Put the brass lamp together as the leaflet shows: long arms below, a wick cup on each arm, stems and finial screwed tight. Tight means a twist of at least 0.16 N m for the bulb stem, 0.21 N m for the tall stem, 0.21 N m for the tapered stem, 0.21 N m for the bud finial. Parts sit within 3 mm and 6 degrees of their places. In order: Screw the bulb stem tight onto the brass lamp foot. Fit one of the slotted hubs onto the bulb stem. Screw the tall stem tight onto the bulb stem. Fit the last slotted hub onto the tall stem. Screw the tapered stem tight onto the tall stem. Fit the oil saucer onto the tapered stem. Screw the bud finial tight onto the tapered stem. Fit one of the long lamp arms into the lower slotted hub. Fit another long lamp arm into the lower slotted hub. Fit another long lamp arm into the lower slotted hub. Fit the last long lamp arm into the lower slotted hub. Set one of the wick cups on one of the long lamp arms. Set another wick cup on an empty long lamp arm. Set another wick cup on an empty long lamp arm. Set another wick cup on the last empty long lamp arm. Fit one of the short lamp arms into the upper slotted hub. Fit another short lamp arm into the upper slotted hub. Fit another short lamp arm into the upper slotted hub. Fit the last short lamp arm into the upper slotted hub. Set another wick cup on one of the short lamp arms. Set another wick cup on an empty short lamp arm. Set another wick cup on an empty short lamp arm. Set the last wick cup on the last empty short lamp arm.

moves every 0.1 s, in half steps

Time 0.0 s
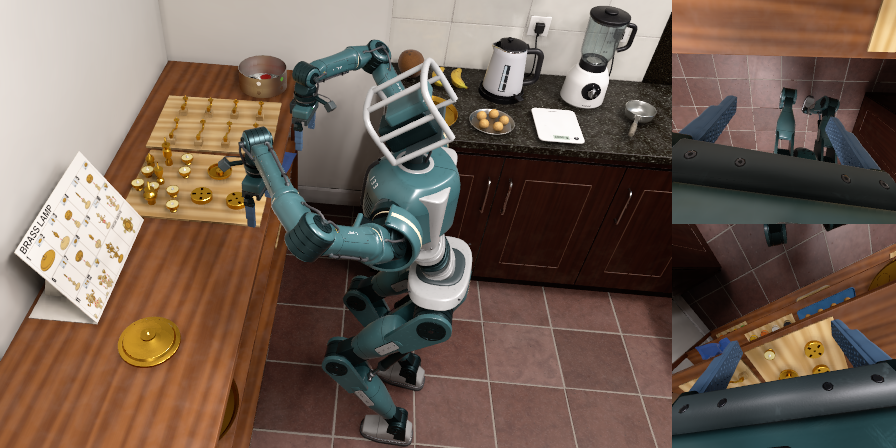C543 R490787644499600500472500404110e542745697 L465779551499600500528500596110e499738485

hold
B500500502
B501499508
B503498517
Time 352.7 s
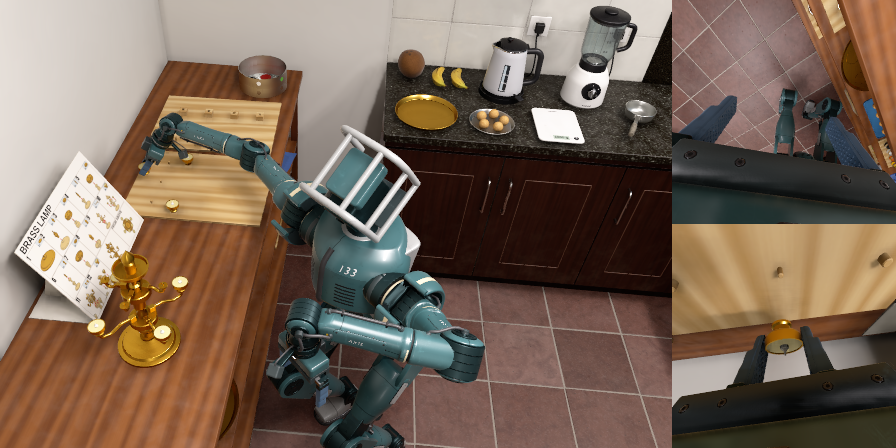C543 R353841665446584494511500401040e451805641 L498794433499600500437500577110e572752423

R506434377500448500500e509506505
R511440368498444499500e498506499
R513448365498442499500e494502495
R517452363498442499500
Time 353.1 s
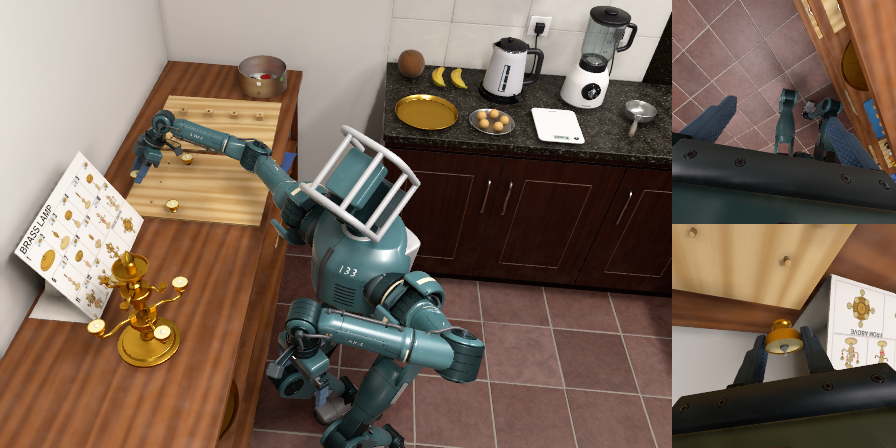C543 R355829637453584474549500413040e452805641 L498794433499600500437500577110e572752423

R522456361497442500500
R526460362497440500500
R529462362498440499500
R533464363498440499500
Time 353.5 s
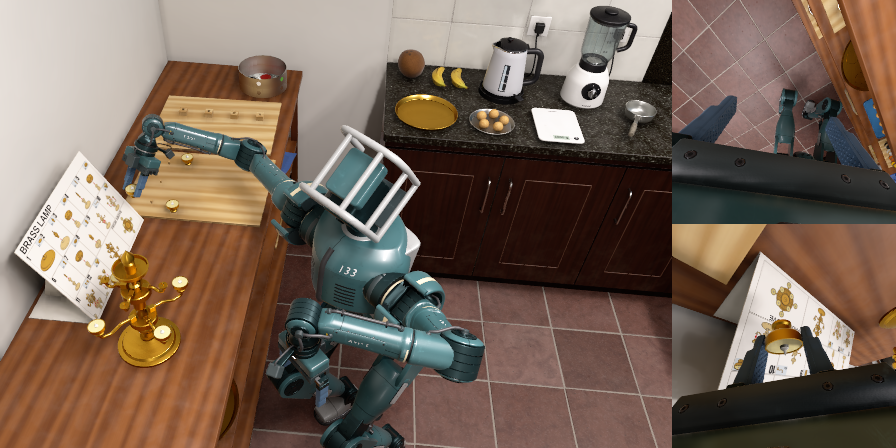C543 R361820608469584456581500442040e448802639 L498794433499600500437500577110e572752423

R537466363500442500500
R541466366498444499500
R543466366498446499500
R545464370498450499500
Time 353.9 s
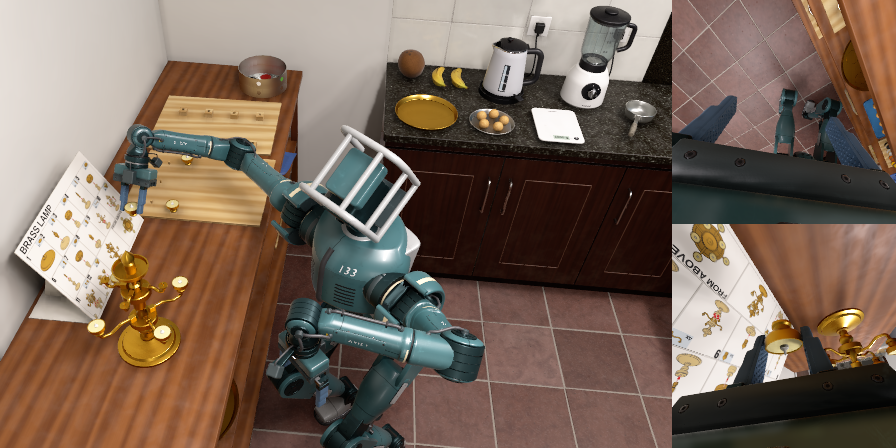C543 R369813579489584447598500479040e441798634 L498794433499600500437500577110e572752423

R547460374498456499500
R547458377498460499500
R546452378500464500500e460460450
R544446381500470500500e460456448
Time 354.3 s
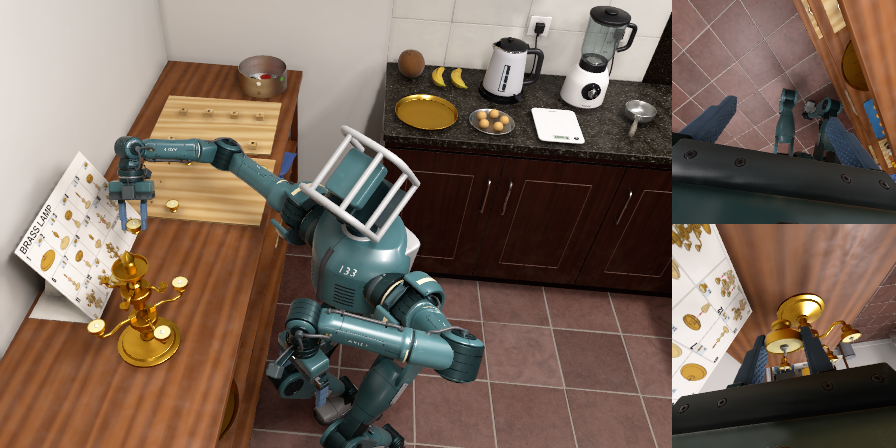C543 R379803553505584446600500508040e432791625 L498794433499600500437500577110e572752423

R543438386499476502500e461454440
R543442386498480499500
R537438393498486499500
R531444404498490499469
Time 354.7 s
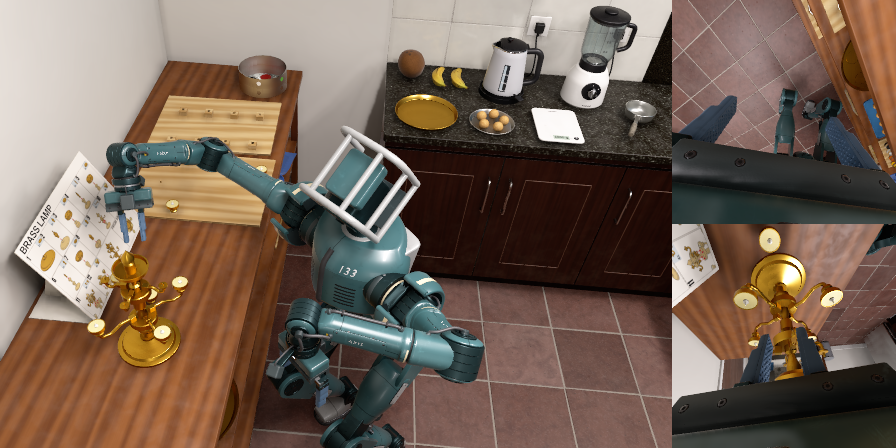C543 R388790529512584447598499521030e424781611 L498794433499600500437500577110e572752423

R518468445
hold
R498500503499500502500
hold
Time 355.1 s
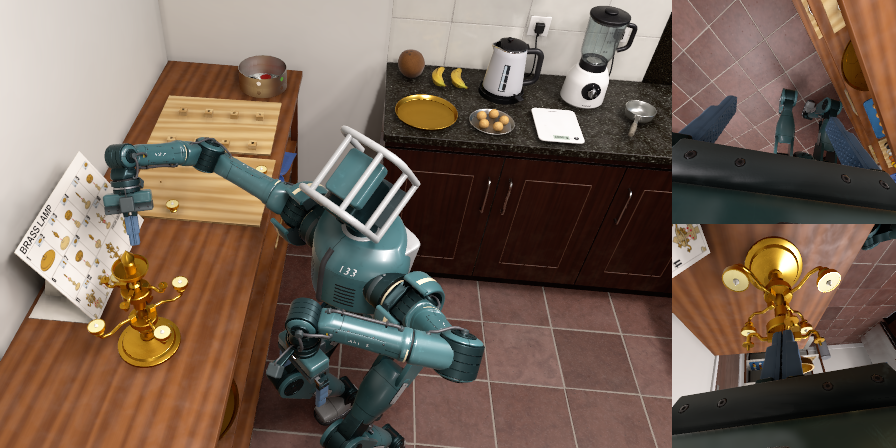C543 R389787525513584447597500522000e422778606 L498794433499600500437500577110e572752423

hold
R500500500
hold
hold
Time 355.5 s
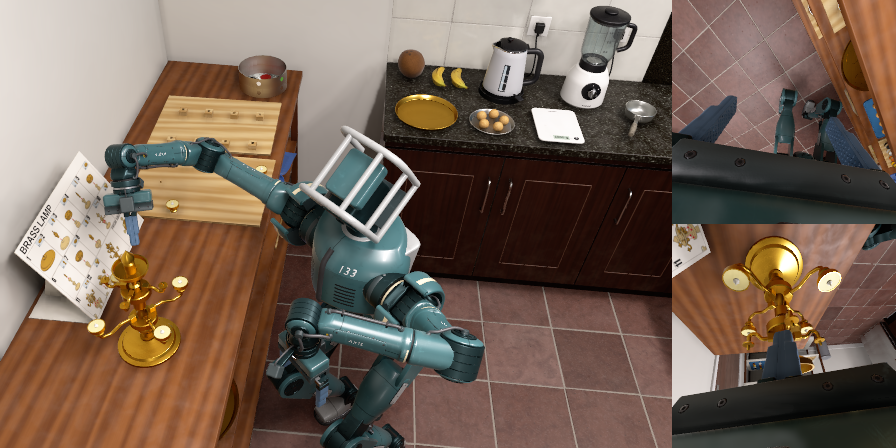C543 R389787525513584447597500522000e422778606 L498794433499600500437500577110e572752423

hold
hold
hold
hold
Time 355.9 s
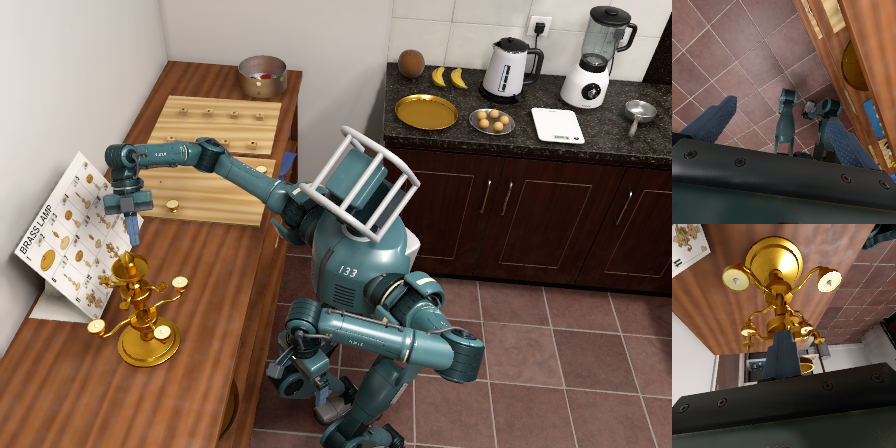C543 R389787525513584447597500522000e422778606 L498794433499600500437500577110e572752423

hold
hold
R502518517507504501500
R503540538513508503540
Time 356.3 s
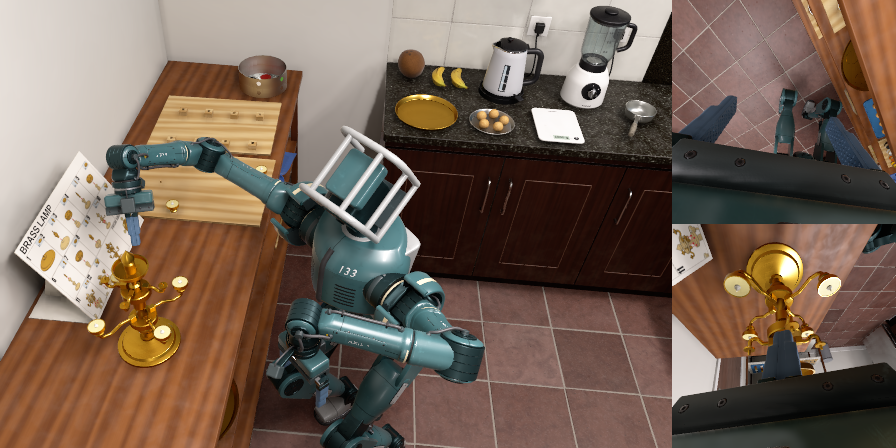C543 R389790527511586450598499521000e422779607 L498794433499600500437500577110e572752423

R504562562519514505540
R503578579525516504540
R505588586529518502540
R507588587529518502540
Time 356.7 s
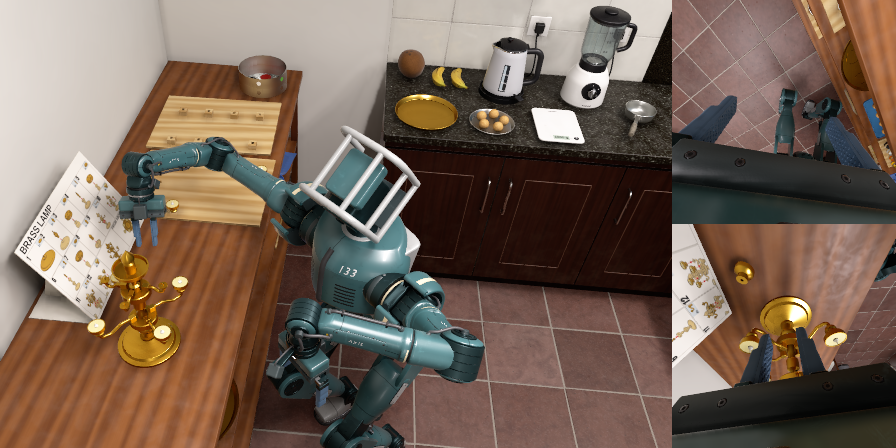C543 R390807544503594465600500508034e427786618 L498794433499600500437500577110e572752423

R507582585529518502532
R506574576526516500500
R505554555518512499500
R504536537513508500500
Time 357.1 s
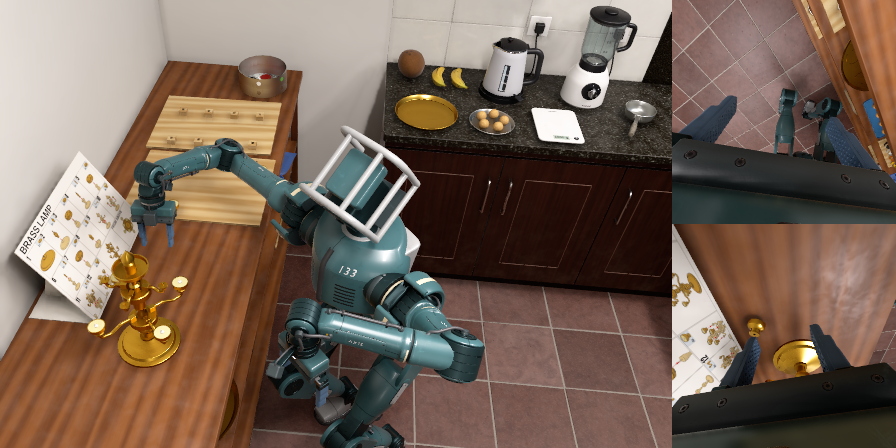C543 R391821558499598480600500497062e433793626 L498794433499600500437500577110e572752423

R503516518507504501500
R501506506
hold
hold
hold
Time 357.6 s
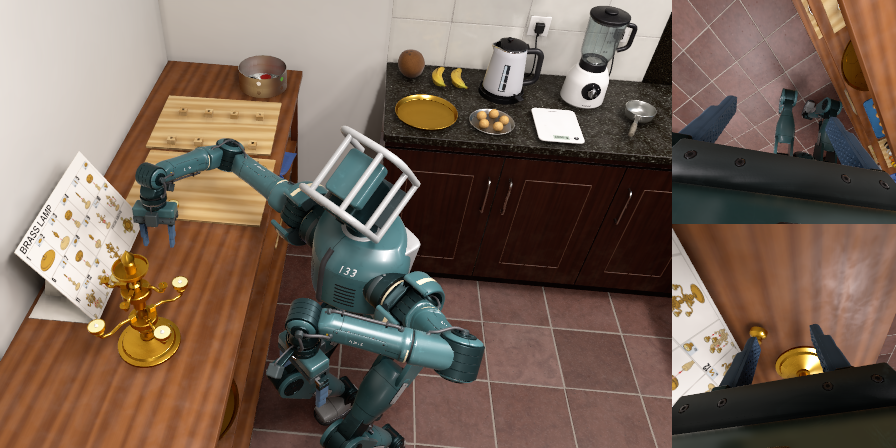C543 R392823560499598483600500496062e433793627 L498794433499600500437500577110e572752423

hold
R500498490503474500500
R501500483504442501500
R499502482507414501500
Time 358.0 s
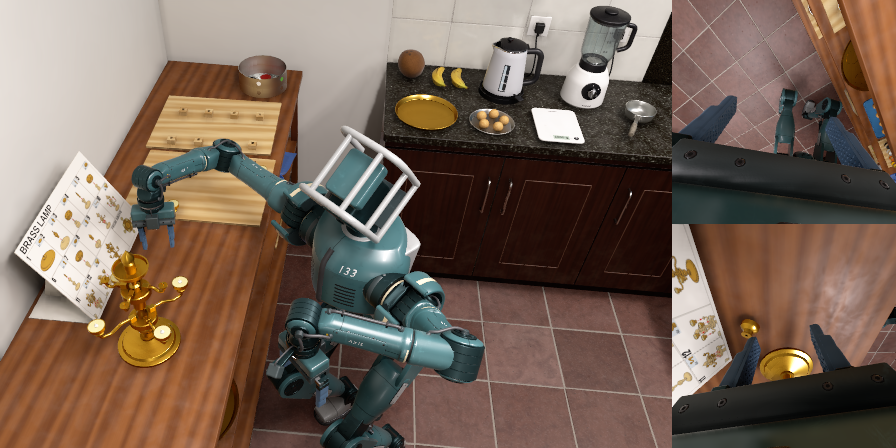C543 R392823557504599485597500525062e431792624 L498794433499600500437500577110e572752423

R498504486509398505500e478480470
R492506491511388509500e481480472
R484508498511386512500e485488478
R473514499509386515500e488496483
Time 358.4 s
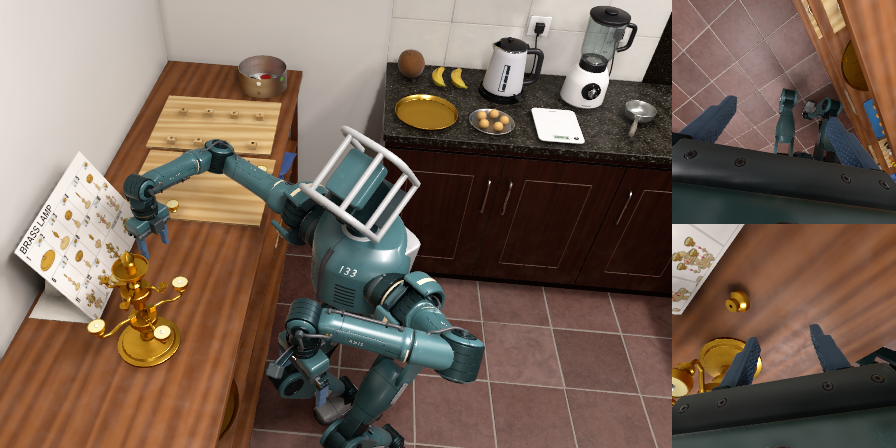C543 R389824556504600498548500588062e427789618 L498794433499600500437500577110e572752423

R465520495506386518500e493498489
R459524488503386522500e497502495
R458528476497388526500e498506499
R459538468492390527500
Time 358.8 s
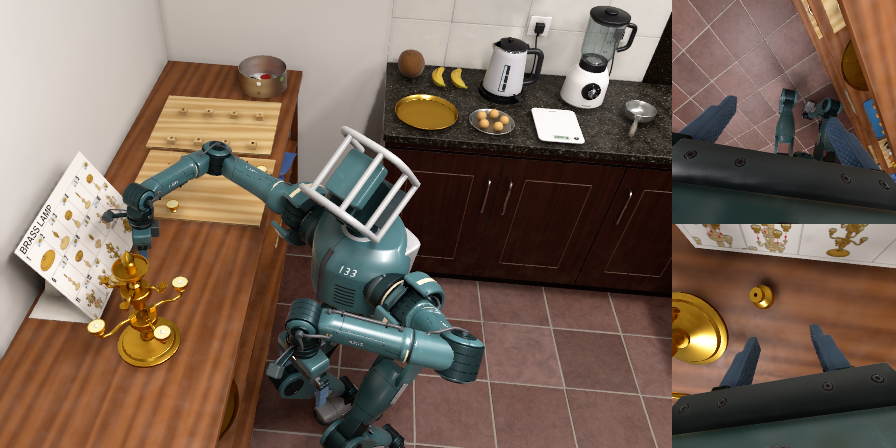C543 R380830552489599496466500594062e426789617 L498794433499600500437500577110e572752423

R463544460488398524500
R472546465488424518500
R480542474488452511500
R490524487493478505500
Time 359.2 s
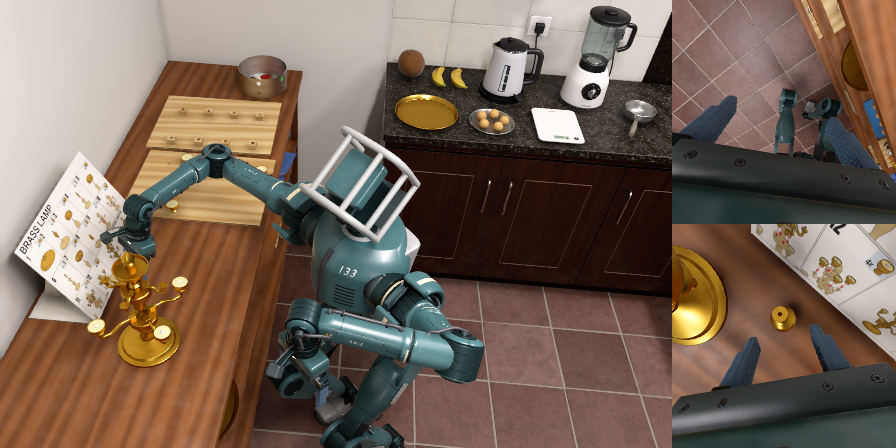C543 R375839545483597481425500567062e426792618 L498794433499600500437500577110e572752423

R498508496
R501500498499500502500
hold
R500502500500498500500
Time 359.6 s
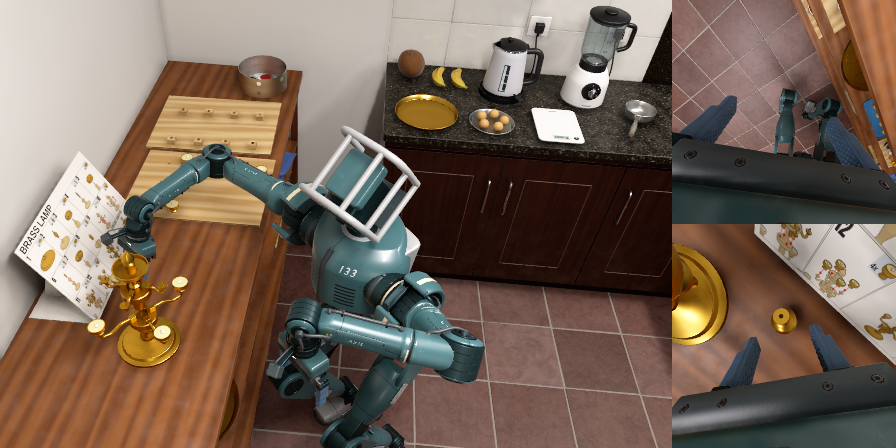C543 R375839545483597481425500566062e426793618 L498794433499600500437500577110e572752423

R498520496500496500500
R497538495500492500500
R497544495500492500500
R495540493500494500500
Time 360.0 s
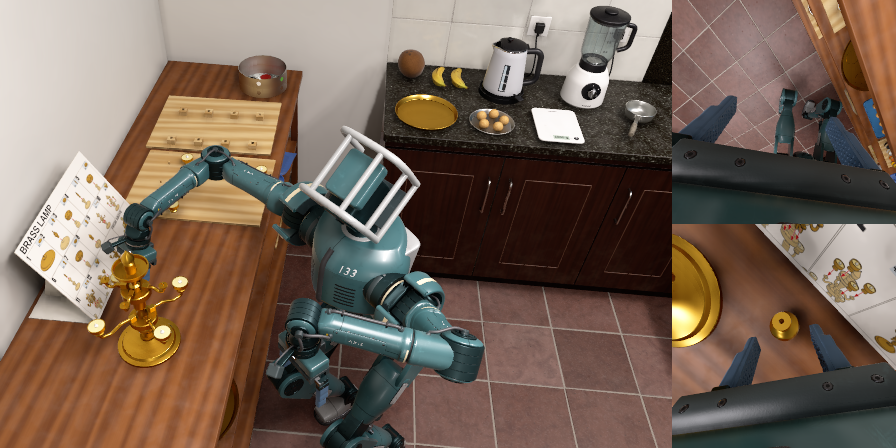C543 R374847544484597480422500562062e426794617 L498794433499600500437500577110e572752423

R495534493500496500500
R495526496
R497522498
R497522495
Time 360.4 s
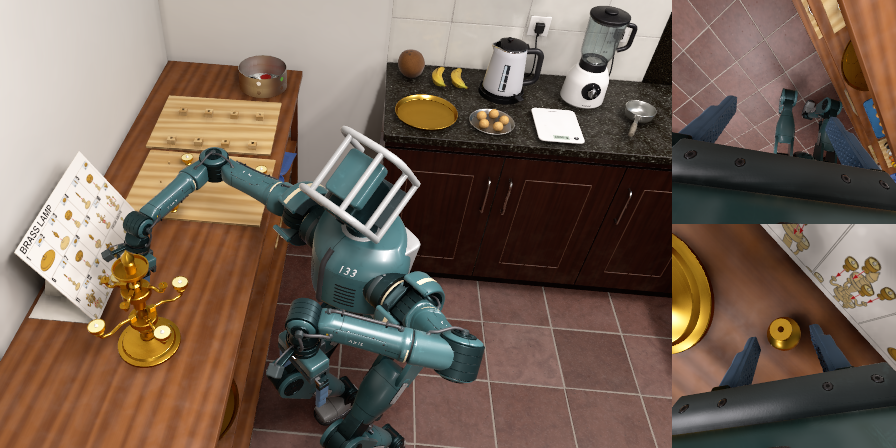C543 R373852543484597480421500561062e425795616 L498794433499600500437500577110e572752423

R497524495
R497522495
hold
R500504500
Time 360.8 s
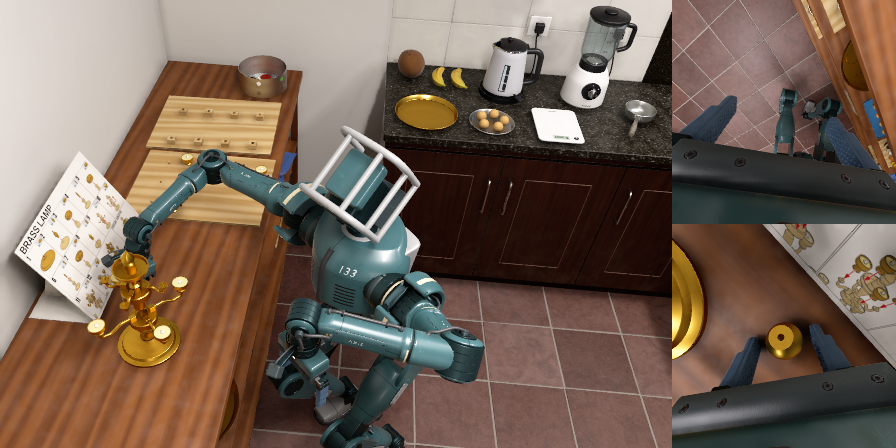C543 R373856542484597480421500561062e424795615 L498794433499600500437500577110e572752423

hold
R500500500500500500460
R500500500500500500460
R500500500500500500460
R500500500500500500460
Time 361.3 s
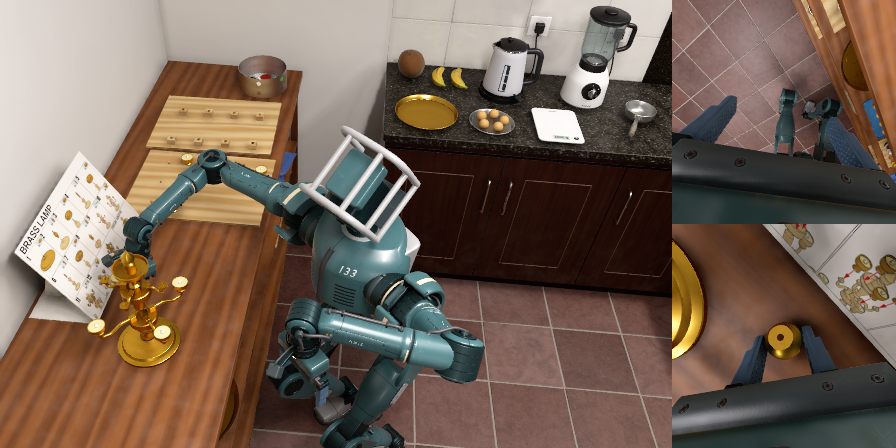C543 R373856542484597480421500561042e424795615 L498794433499600500437500577110e572752423

R500500500498500499490
R500500500500500500490
R500500500500500500490
hold
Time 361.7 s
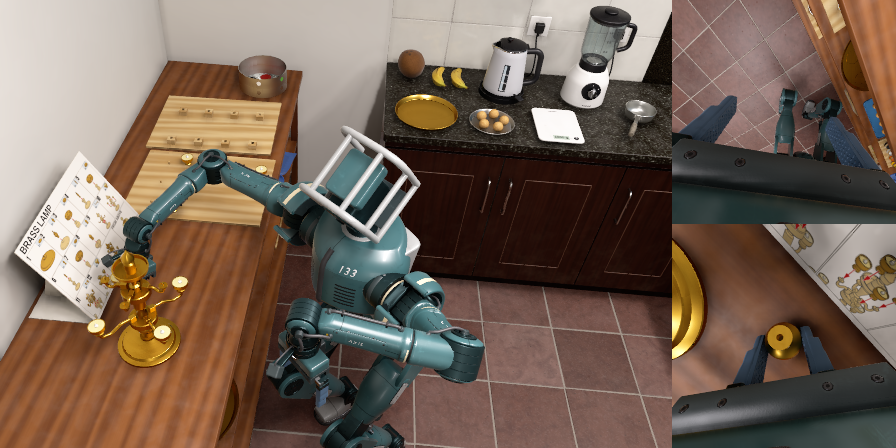C543 R373856542484597480421500561041e424796615 L498794433499600500437500577110e572752423

hold
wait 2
R500476500
R500452500e503484502
R506442502
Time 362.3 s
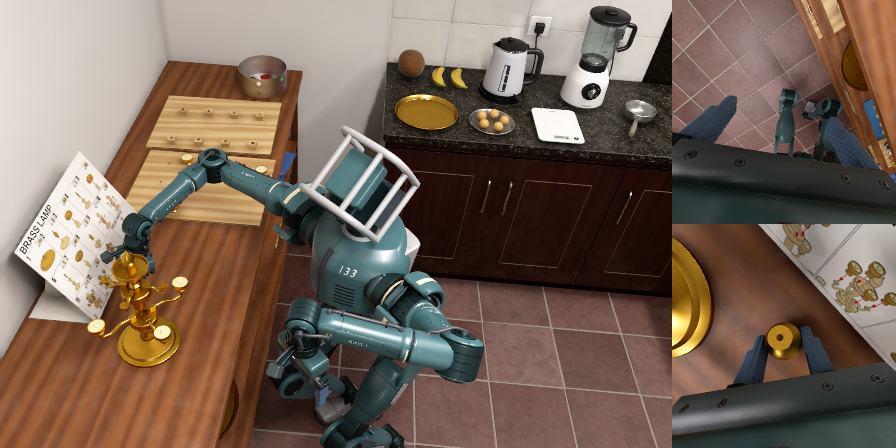C543 R373851542484597479421500561041e424794615 L498794433499600500437500577110e572752423

R515444504
R525452507
R532464508
R522480505
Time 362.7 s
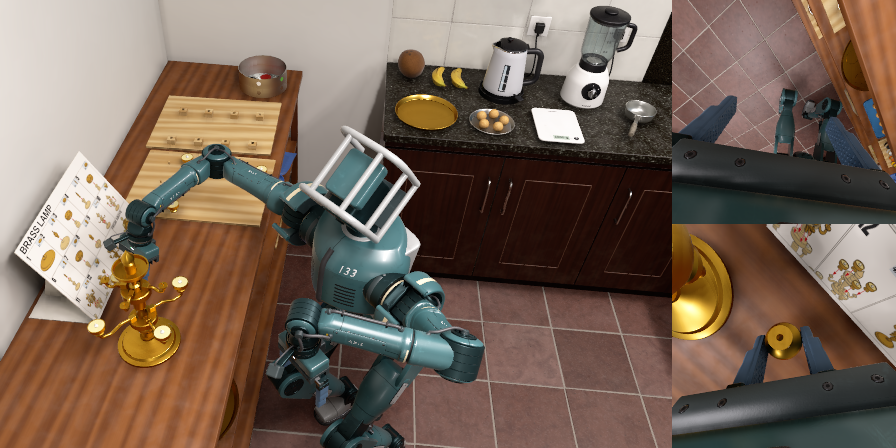C543 R378841544484597479421500561041e427793618 L498794433499600500437500577110e572752423

hold
R500500500
hold
hold
